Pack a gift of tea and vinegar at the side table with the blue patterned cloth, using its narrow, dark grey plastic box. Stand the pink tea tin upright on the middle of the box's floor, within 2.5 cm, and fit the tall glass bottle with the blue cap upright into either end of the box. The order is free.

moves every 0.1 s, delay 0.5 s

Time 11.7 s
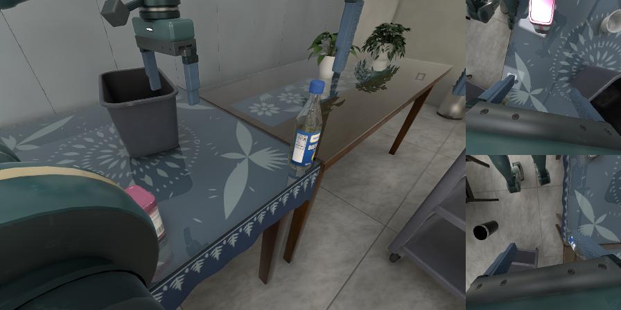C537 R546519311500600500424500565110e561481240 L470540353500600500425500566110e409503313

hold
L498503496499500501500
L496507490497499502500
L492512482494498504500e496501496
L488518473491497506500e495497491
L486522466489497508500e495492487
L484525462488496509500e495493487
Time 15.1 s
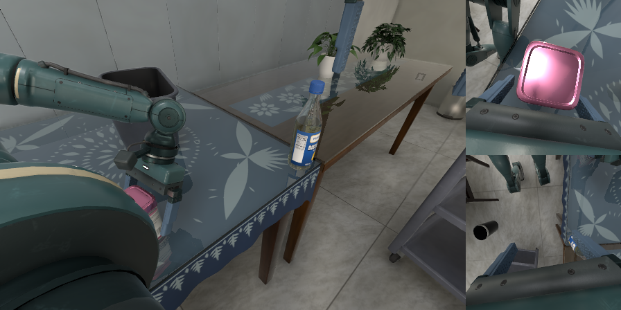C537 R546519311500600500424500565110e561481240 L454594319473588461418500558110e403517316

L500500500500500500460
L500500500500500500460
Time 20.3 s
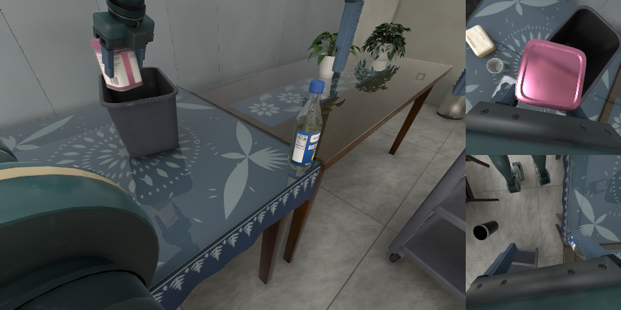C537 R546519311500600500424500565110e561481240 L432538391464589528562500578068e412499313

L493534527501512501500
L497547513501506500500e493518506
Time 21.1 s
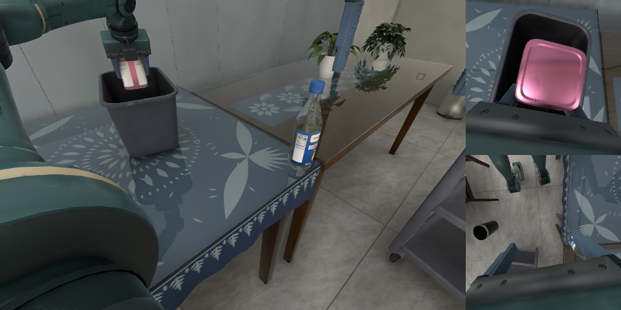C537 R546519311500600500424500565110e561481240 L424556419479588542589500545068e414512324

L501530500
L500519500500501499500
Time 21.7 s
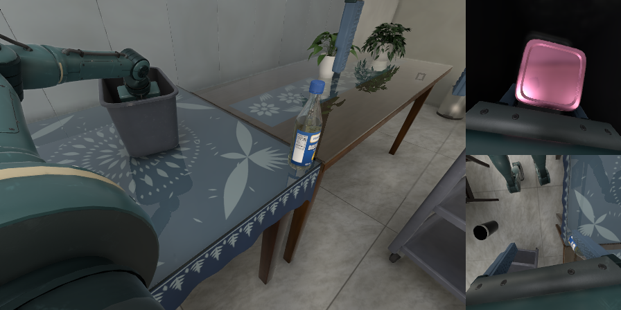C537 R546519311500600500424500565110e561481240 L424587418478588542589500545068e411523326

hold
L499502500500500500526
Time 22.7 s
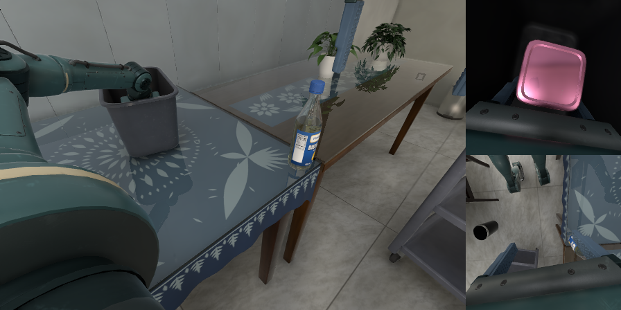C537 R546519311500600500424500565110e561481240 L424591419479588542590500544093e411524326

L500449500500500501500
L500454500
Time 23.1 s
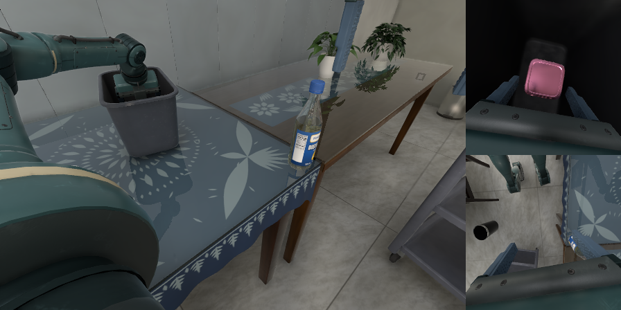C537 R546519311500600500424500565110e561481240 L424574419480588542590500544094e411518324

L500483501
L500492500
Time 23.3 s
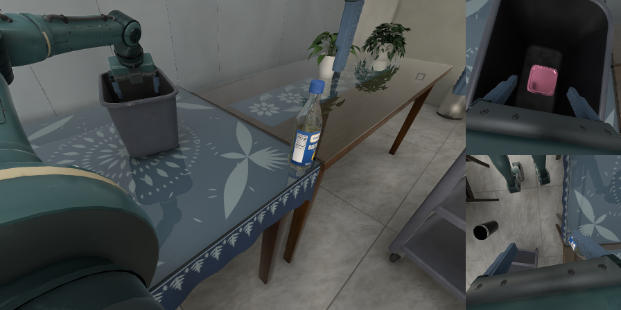C537 R546519311500600500424500565110e561481240 L424559418480588542590499545109e414512323

hold
L500500500
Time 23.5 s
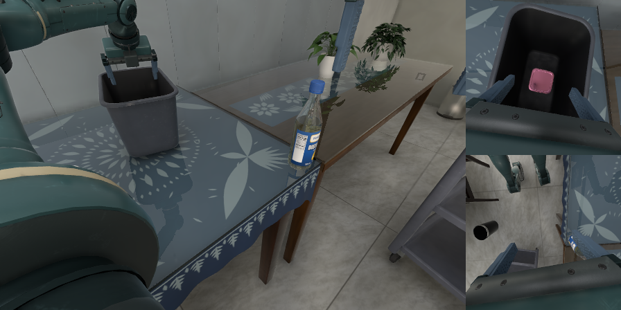C537 R546519311500600500424500565110e561481240 L424549418479588542590500544110e416508323

hold
L501500500500500500465
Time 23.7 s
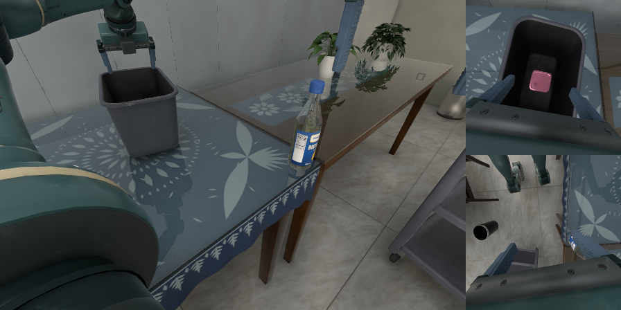C537 R546519311500600500424500565110e561481240 L424544419479588542590500544110e418507324

L507500497500503499500
L515500494500506498500
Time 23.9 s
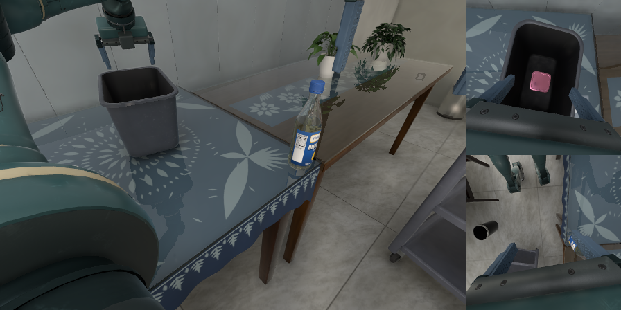C537 R546519311500600500424500565110e561481240 L424543418479588542590500544110e418506323

L524499489500510498500
L533499486500514497500
L539499483501516496500e488502492
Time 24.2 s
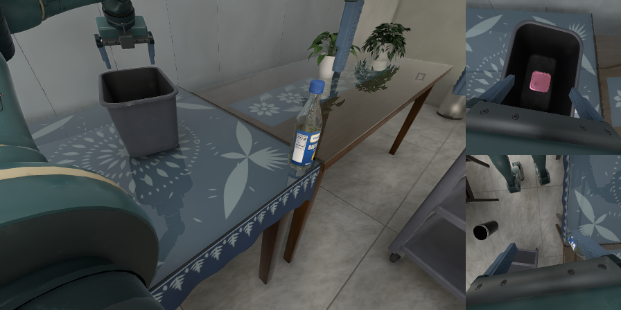C537 R546519311500600500424500565110e561481240 L424543418479588542590500544110e418506323

L541499482501517496500
L542498482501517496500
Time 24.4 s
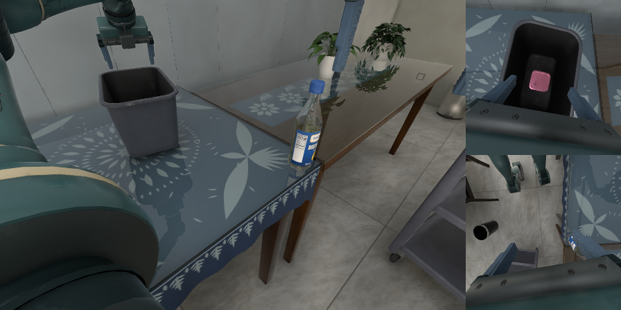C537 R546519311500600500424500565110e561481240 L425543418480588542591500543099e417506323

L543498482501517496500
L542498482502517496500
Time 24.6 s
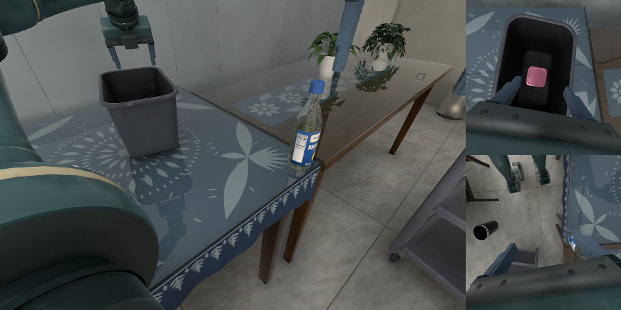C537 R546519311500600500424500565110e561481240 L432542415487589544594498533076e414507321

L542497482503517496500
L542497482503517496500
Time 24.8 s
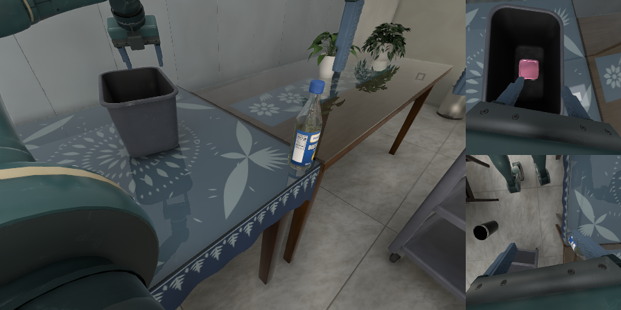C537 R546519311500600500424500565110e561481240 L439542412493588546597495524075e412508320

L542498481503517496500
L542498481504517496500
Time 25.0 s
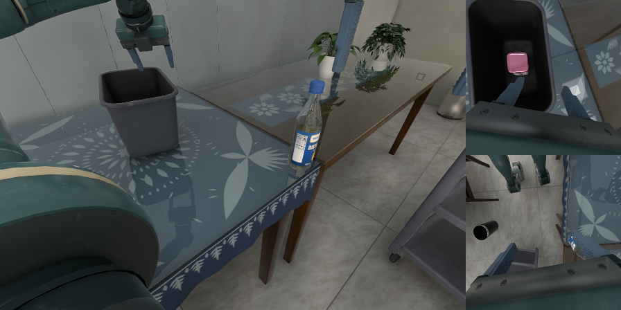C537 R546519311500600500424500565110e561481240 L450542407503588548599492508075e410509318

L542497482505516496500
L542497482506516496500
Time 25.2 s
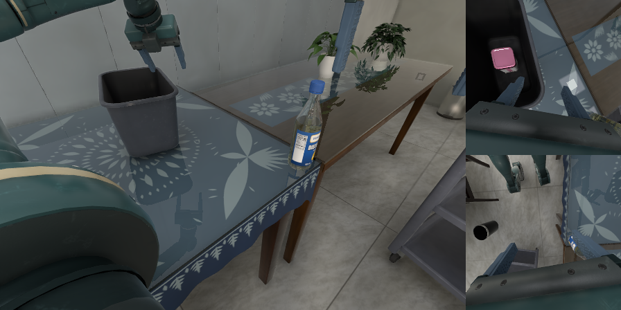C537 R546519311500600500424500565110e561481240 L460541403512587549599489495075e409510318

L542497481506516496500
L542497481507516496500
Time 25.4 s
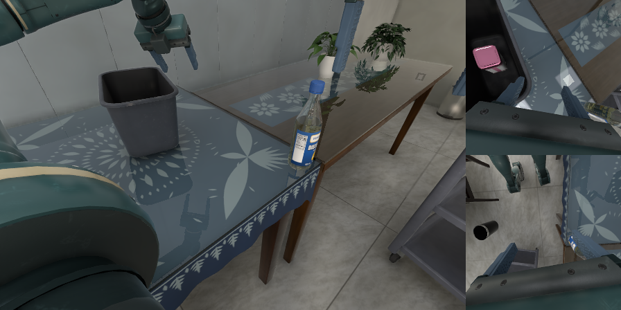C537 R546519311500600500424500565110e561481240 L469540399521585549597487482075e409511318

L542497481507516496500
L541496481508515496500
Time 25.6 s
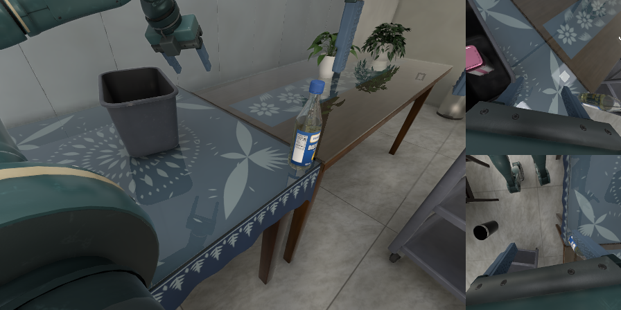C537 R546519311500600500424500565110e561481240 L478539395529582549594485469075e409512319

L541496481509515496500
L541496481509515496500
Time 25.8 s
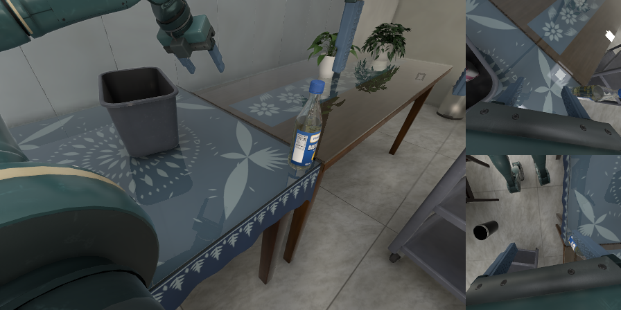C537 R546519311500600500424500565110e561481240 L488539391537579548589484457075e409511319

L541496481509515496500
L541496481509514496500
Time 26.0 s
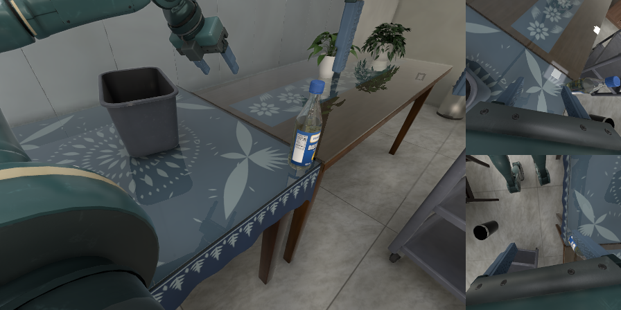C537 R546519311500600500424500565110e561481240 L497538386545575548583485446075e411511320

L539496481510513496500
L535497483509512496500
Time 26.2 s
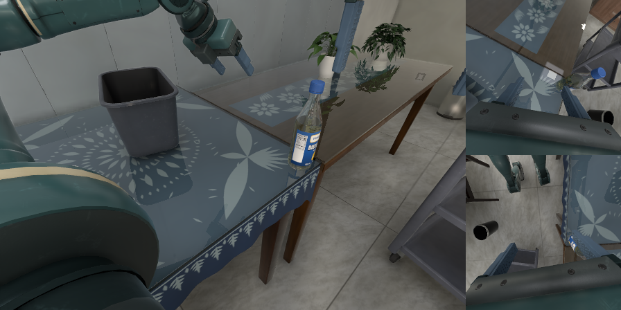C537 R546519311500600500424500565110e561481240 L504537383551572547577486438075e412510321

L529497486507510496500e513490502
L521498490505507497500
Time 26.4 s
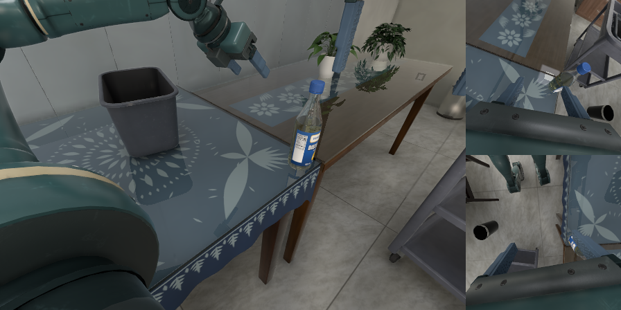C537 R546519311500600500424500565110e561481240 L513536379558567546569488429075e414508322

L513499493503505498500
L506499497
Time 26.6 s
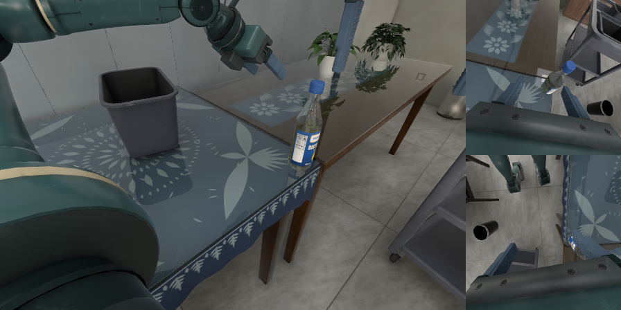C537 R546519311500600500424500565110e561481240 L522535375565562544561492421075e417506323

hold
L500500500501500500500
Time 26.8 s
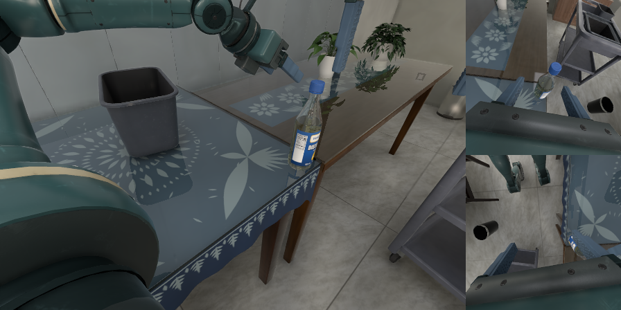C537 R546519311500600500424500565110e561481240 L532535370571556541552497414075e422503324

hold
hold
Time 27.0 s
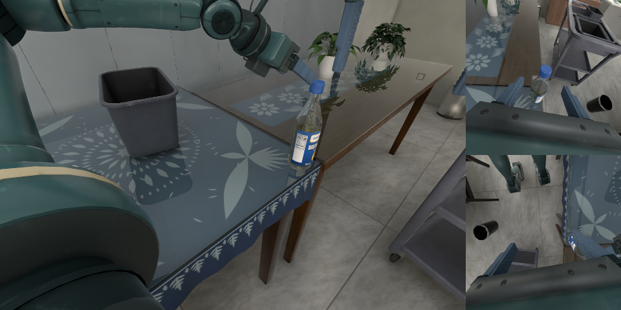C537 R546519311500600500424500565110e561481240 L535534369574554540548499413075e423502324

L506505505500500500489
L514510510
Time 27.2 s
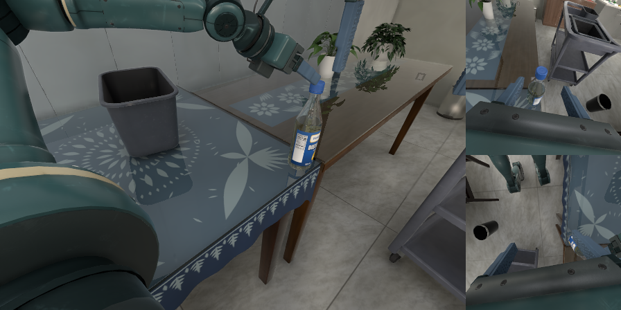C537 R546519311500600500424500565110e561481240 L537534368575553539546499411075e424501324

L523516515
L529520518
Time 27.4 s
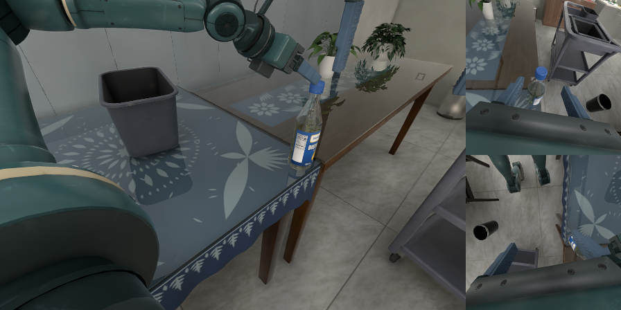C537 R546519311500600500424500565110e561481240 L537534368575553539546500411075e424501324

L528520516
L523516513500500500500
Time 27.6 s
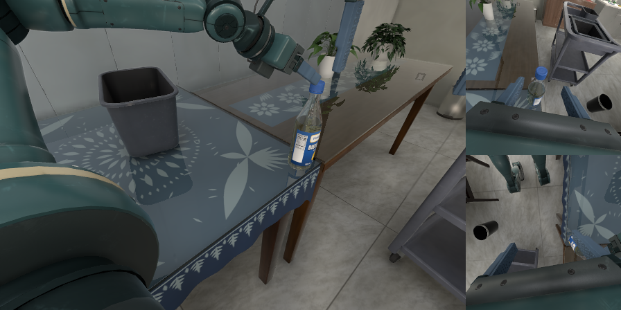C537 R546519311500600500424500565110e561481240 L537534368575553539546500411075e424501324

L516511509
L511507506e511504506
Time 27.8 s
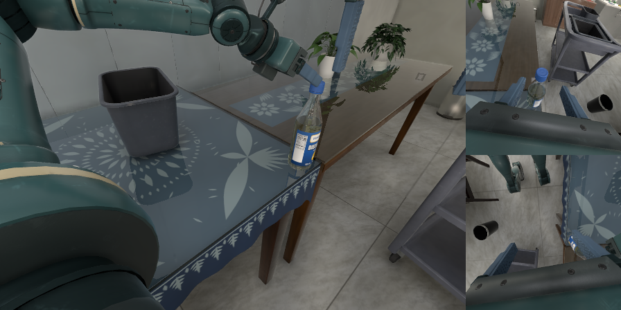C537 R546519311500600500424500565110e561481240 L541537371575553539546500411064e431500327

L505503503
L501501501
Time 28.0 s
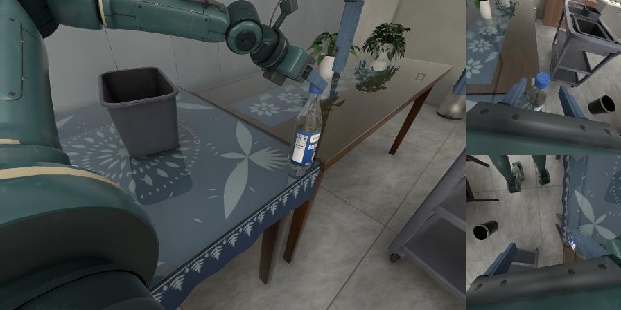C537 R546519311500600500424500565110e561481240 L548542375575553539546500411064e439499329

hold
L500500500500500500460
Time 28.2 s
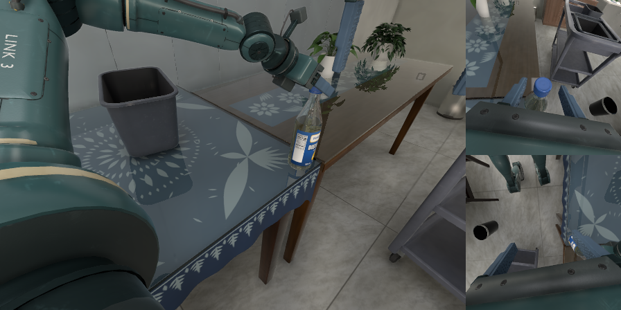C537 R546519311500600500424500565110e561481240 L552545377575553539546500411064e443499331

L500500500500500500460
L500500500500500500460
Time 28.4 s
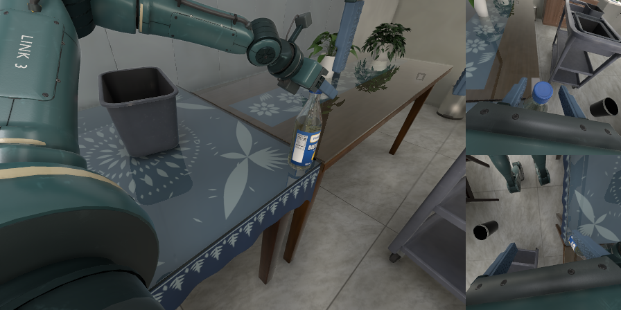C537 R546519311500600500424500565110e561481240 L554546378575553539546500411064e445500332

L500500500500500500460
L500500500500500500460
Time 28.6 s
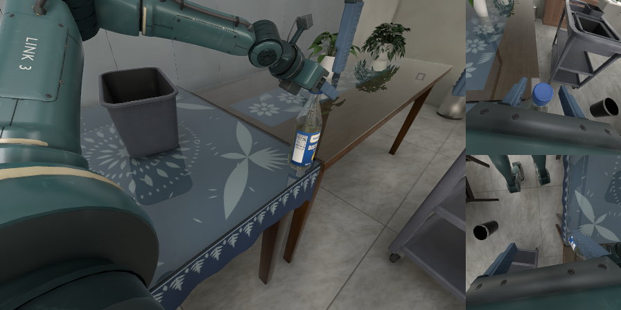C537 R546519311500600500424500565110e561481240 L554546378575553539546500411064e445500332

hold
hold
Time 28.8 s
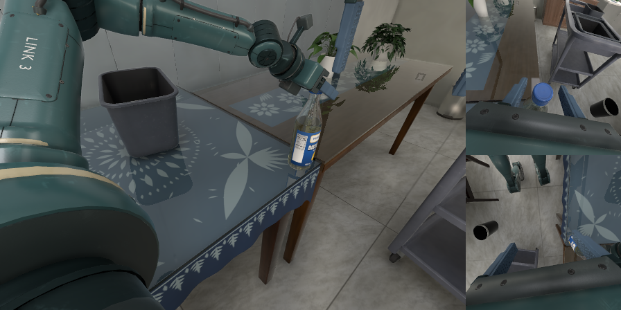C537 R546519311500600500424500565110e561481240 L554547378575553539546500411054e445500332

hold
L499492500
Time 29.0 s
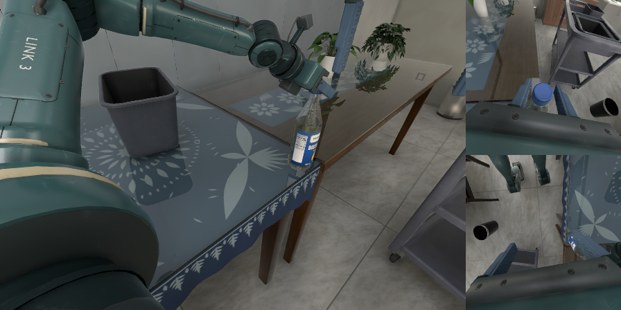C537 R546519311500600500424500565110e561481240 L554546378575553539546500411040e445500332

L499482500
L500464501
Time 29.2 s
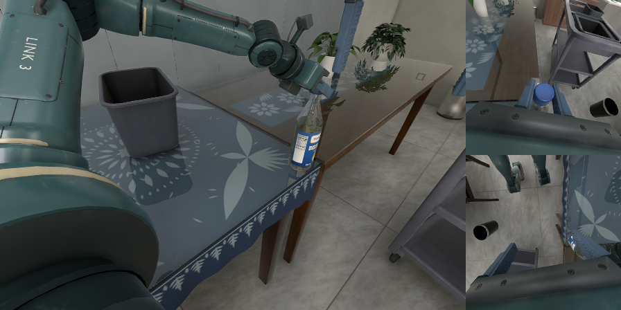C537 R546519311500600500424500565110e561481240 L554546378575553539546500411032e445500332

L499452500501499499500
L491449501501497499500
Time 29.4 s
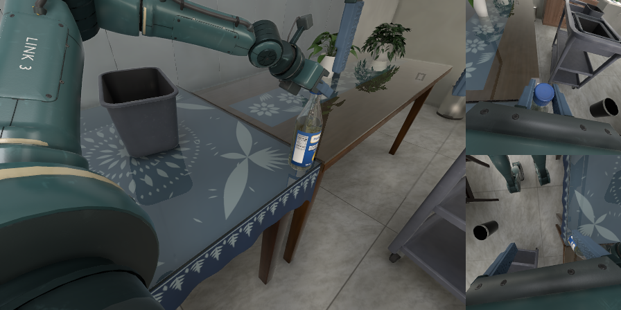C537 R546519311500600500424500565110e561481240 L554546378575553539546500411032e445500332

L482450504501494499500
L471457507500490500500
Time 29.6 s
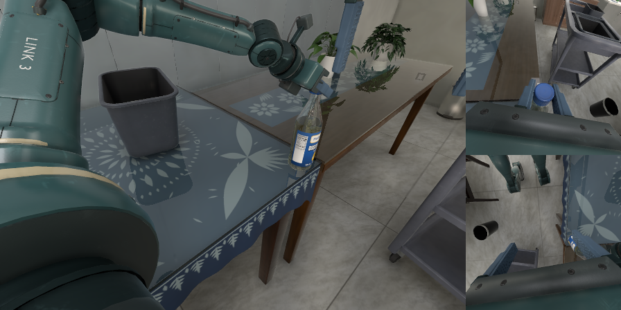C537 R546520311500600500424500565110e561481240 L554546378575554539547500412032e444500332

L463466509500488500500
L456473511501486500500
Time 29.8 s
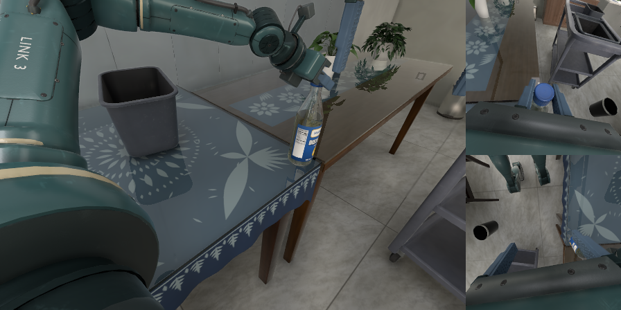C537 R546519311500600500424500565110e561481240 L554537379575553539547500412032e443499331

L454477512501485500500
L453478511500485500500
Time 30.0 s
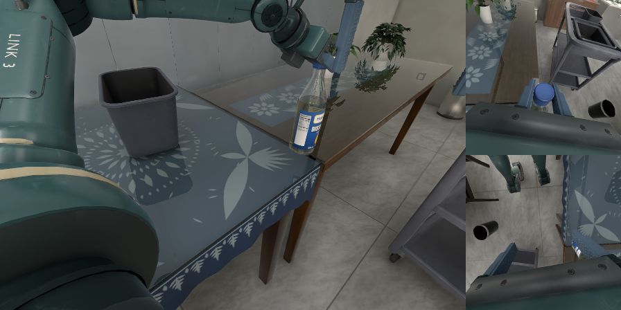C537 R546520311500600500424500565110e561481240 L551527379574553542549500413032e440497328

L453478511500485500500
L452478511500484500500
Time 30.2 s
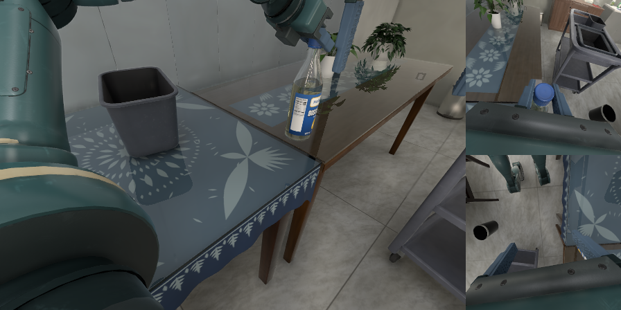C537 R546520311500600500424500565110e561481240 L544519381570553547556500417032e435495325

L452478511501484500500
L452478511501485500500
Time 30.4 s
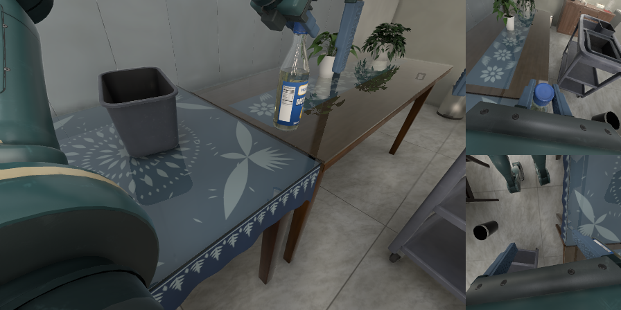C537 R546520311500600500424500565110e561481240 L534514384564553555565500424032e430495322

L452479511500485500500
L452478510500484501500
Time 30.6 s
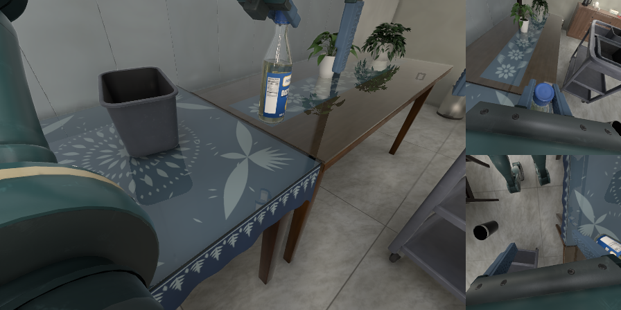C537 R546520311500600500424500565110e561481240 L524509386558553562573500432032e425495319

L454478509501484501500
L459480508501486500500
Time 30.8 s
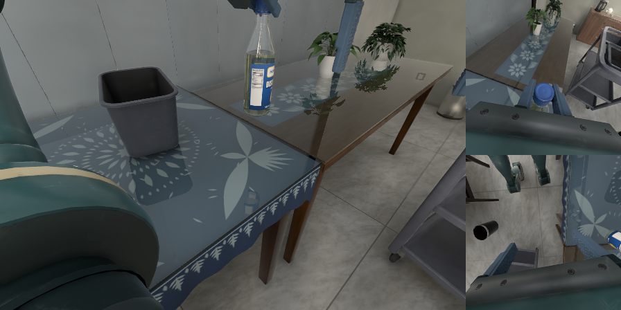C537 R546520311500600500424500565110e561481240 L516506388552553567579499439032e423495318

L465483507501489500500
L475488505500492500500
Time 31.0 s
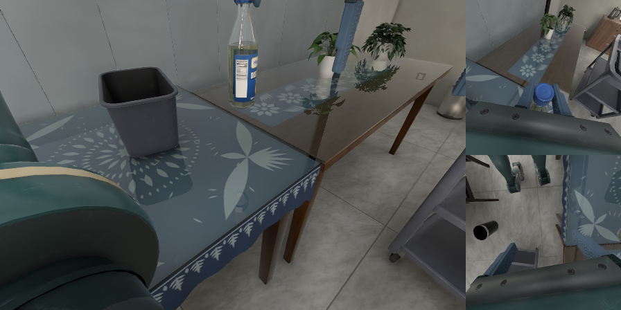C537 R546520311500600500424500565110e561481240 L505502391544553573586499448032e419496316

L485491502500495501500
L494494500
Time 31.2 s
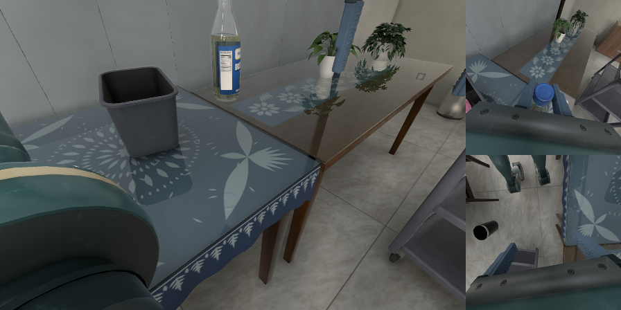C537 R546520311500600500424500565110e561481240 L495498393535553577591499459032e416496313

L498496499501499500500
hold
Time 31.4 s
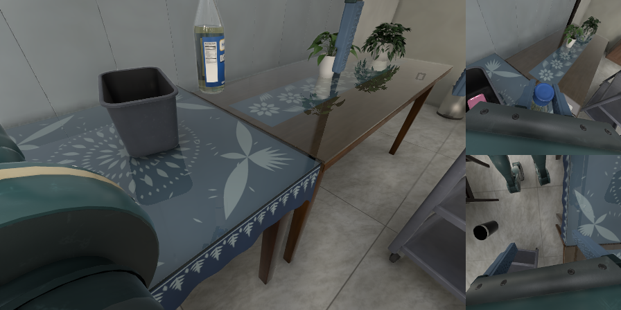C537 R546519311500600500424500565110e561481240 L484494396525553581596499471032e414495311

hold
hold
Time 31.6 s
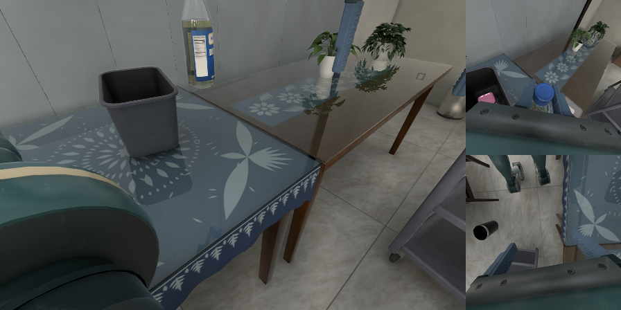C537 R546519311500600500424500565110e561481240 L479492397521553582597499476032e414495310

hold
L501497498
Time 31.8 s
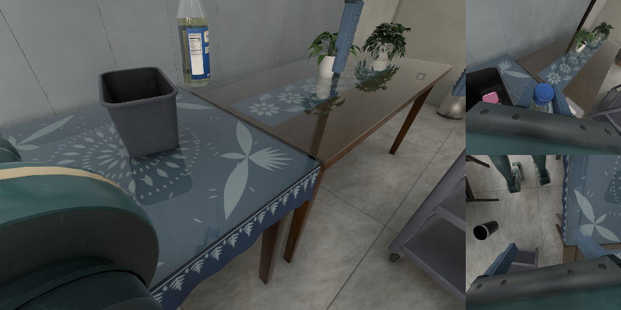C537 R546520311500600500424500565110e561481240 L478491397520554582597500477032e414495310

hold
L501496498
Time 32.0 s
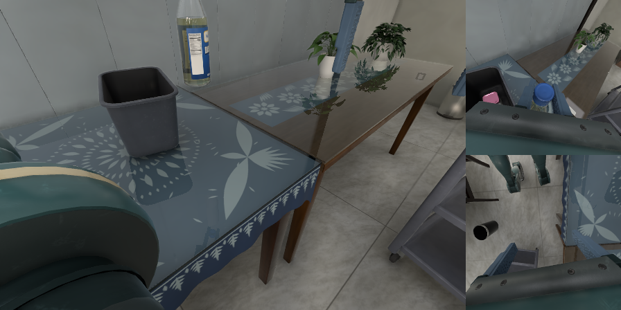C537 R546520311500600500424500565110e561481240 L477491397519553583597500477032e414495310

hold
hold
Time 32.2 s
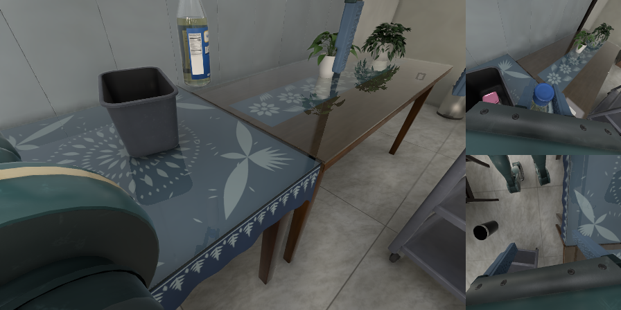C537 R546520311500600500424500565110e561481240 L477491397519553583597500477032e414495310

hold
L491498500500498500500
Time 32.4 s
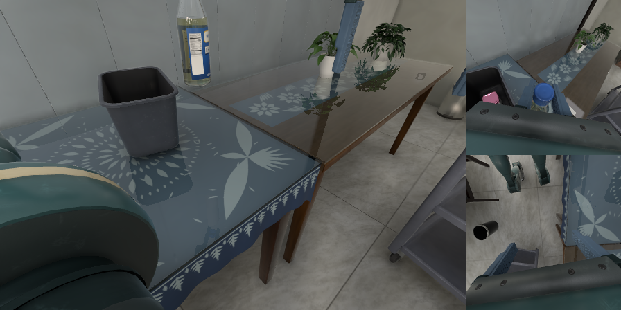C537 R546520311500600500424500565110e561481240 L478491397519553583597500477032e414495310

L480498502500495500500
L467497504501491500500
